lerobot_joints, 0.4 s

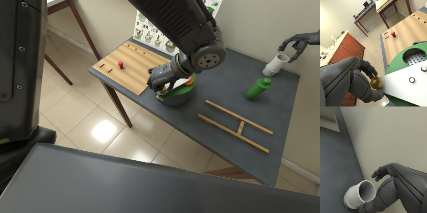R joints 94 44 -103 36 116 -52 -27, 687 -451 111, 0 0 -100, 98 20 0, 63, tips 13 2 104, 20 77 106, 5 77 105, -9 33 55, -18 33 50. L joints 137 -5 -132 109 128 -80 167, 393 52 136, 1 0 -100, -2 -100 0, 33, tips 12 -17 104, 20 -62 105, 5 -62 105, -9 -34 55, -18 -33 50. Torso joints 684. Base. Head 10 60. Camera 120 10 487, 49 9 -87, 17 -98 0
{"right_j1.pos": 94.0, "right_j2.pos": 44.5, "right_j3.pos": -103.5, "right_j4.pos": 35.8, "right_j5.pos": 116.2, "right_j6.pos": -51.7, "right_j7.pos": -27.1, "right_grip.pos": 78, "right_thumb_x.pos": 12.7, "right_thumb_y.pos": 1.5, "right_thumb_z.pos": 104.4, "right_index_x.pos": 19.9, "right_index_y.pos": 76.9, "right_index_z.pos": 105.5, "right_middle_x.pos": 5.1, "right_middle_y.pos": 77.1, "right_middle_z.pos": 105.4, "right_ring_x.pos": -8.7, "right_ring_y.pos": 33.4, "right_ring_z.pos": 55.4, "right_little_x.pos": -17.7, "right_little_y.pos": 33.0, "right_little_z.pos": 50.1, "left_j1.pos": 137.3, "left_j2.pos": -4.8, "left_j3.pos": -131.9, "left_j4.pos": 108.8, "left_j5.pos": 127.6, "left_j6.pos": -80.4, "left_j7.pos": 167.4, "left_grip.pos": 41, "left_thumb_x.pos": 12.5, "left_thumb_y.pos": -16.5, "left_thumb_z.pos": 104.2, "left_index_x.pos": 19.9, "left_index_y.pos": -62.5, "left_index_z.pos": 105.1, "left_middle_x.pos": 5.5, "left_middle_y.pos": -62.0, "left_middle_z.pos": 105.3, "left_ring_x.pos": -8.6, "left_ring_y.pos": -34.0, "left_ring_z.pos": 55.3, "left_little_x.pos": -18.4, "left_little_y.pos": -33.1, "left_little_z.pos": 50.1, "t1.pos": 683.8, "forward.pos": 0.0, "left.pos": 0.0, "turn_left.pos": 0.0, "pan.pos": 10.1, "tilt.pos": 60.0}

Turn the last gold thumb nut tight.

{"right_j1.pos": 94.0, "right_j2.pos": 44.5, "right_j3.pos": -103.4, "right_j4.pos": 35.7, "right_j5.pos": 116.3, "right_j6.pos": -51.8, "right_j7.pos": -27.3, "right_grip.pos": 78, "right_thumb_x.pos": 12.6, "right_thumb_y.pos": 1.5, "right_thumb_z.pos": 104.4, "right_index_x.pos": 20.6, "right_index_y.pos": 77.1, "right_index_z.pos": 105.5, "right_middle_x.pos": 5.2, "right_middle_y.pos": 77.1, "right_middle_z.pos": 105.5, "right_ring_x.pos": -8.8, "right_ring_y.pos": 33.3, "right_ring_z.pos": 55.4, "right_little_x.pos": -17.4, "right_little_y.pos": 33.0, "right_little_z.pos": 50.2, "left_j1.pos": 137.3, "left_j2.pos": -4.9, "left_j3.pos": -131.9, "left_j4.pos": 108.6, "left_j5.pos": 127.5, "left_j6.pos": -80.5, "left_j7.pos": 167.3, "left_grip.pos": 10, "left_thumb_x.pos": 13.5, "left_thumb_y.pos": -34.3, "left_thumb_z.pos": 100.3, "left_index_x.pos": 19.0, "left_index_y.pos": -53.7, "left_index_z.pos": 103.3, "left_middle_x.pos": 4.6, "left_middle_y.pos": -52.2, "left_middle_z.pos": 102.1, "left_ring_x.pos": -8.6, "left_ring_y.pos": -34.0, "left_ring_z.pos": 53.3, "left_little_x.pos": -17.4, "left_little_y.pos": -33.1, "left_little_z.pos": 48.1, "t1.pos": 683.8, "forward.pos": 0.1, "left.pos": 0.0, "turn_left.pos": 0.0, "pan.pos": 10.1, "tilt.pos": 60.0}
